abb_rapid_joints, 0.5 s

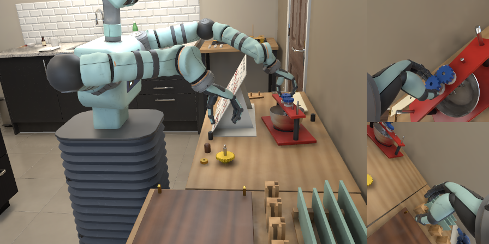R joints 34 105 -23 119 106 -61 43, 450 -369 252, 0 0 -100, 98 20 0, 46, tips 12 10 105, 20 68 106, 5 69 105. L joints 102 39 -106 62 94 -55 79, 690 153 157, 1 1 -100, -99 -13 -1, 30, tips 13 -17 104, 20 -60 105, 5 -60 105. Torso joints 263. Base. Camera 488 -1271 605, -15 92 -36, 99 14 -7
T_ROB_R: MoveAbsJ [34.3,104.5,-23.3,118.9,105.9,-61.3,43.1], vmax, fine, tool0;
T_ROB_R: g_MoveTo 46.1;
T_ROB_R: Set_thumb [12.3,9.9,104.5];
T_ROB_R: Set_index [20.2,68.5,105.6];
T_ROB_R: Set_middle [5.5,68.6,105.1];
T_ROB_L: MoveAbsJ [101.8,38.5,-106.1,62.3,93.9,-55.0,78.9], vmax, fine, tool0;
T_ROB_L: g_MoveTo 30.1;
T_ROB_L: Set_thumb [13.0,-17.0,104.3];
T_ROB_L: Set_index [20.0,-59.5,105.3];
T_ROB_L: Set_middle [5.3,-59.9,105.2];
Set_torso [262.6];
Set_base [0.0,0.0,0.0];

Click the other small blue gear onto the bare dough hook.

T_ROB_R: MoveAbsJ [34.4,104.4,-23.3,118.8,105.9,-61.5,43.1], vmax, fine, tool0;
T_ROB_R: g_MoveTo 46.5;
T_ROB_R: Set_thumb [12.4,9.6,104.5];
T_ROB_R: Set_index [20.2,68.7,105.6];
T_ROB_R: Set_middle [5.4,67.9,105.1];
T_ROB_L: MoveAbsJ [101.1,38.2,-106.0,61.5,93.5,-54.5,78.4], vmax, fine, tool0;
T_ROB_L: g_MoveTo 22.3;
T_ROB_L: Set_thumb [13.0,-18.9,103.8];
T_ROB_L: Set_index [20.0,-59.0,104.7];
T_ROB_L: Set_middle [5.3,-58.8,104.7];
Set_base [0.0,-0.1,0.0];
